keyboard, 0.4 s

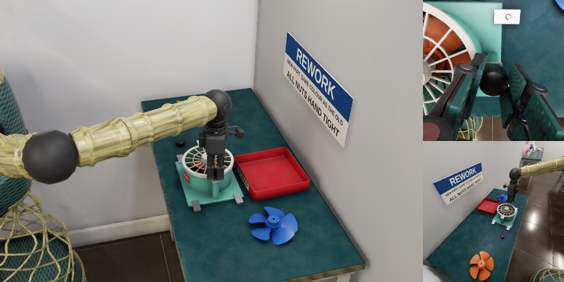R 13 902 1119, 0 100 0, -4 0 -100, 28. Camera 1025, 0 58 82, 100 0 0

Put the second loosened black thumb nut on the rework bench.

> a4 r4 s47 e23 x5
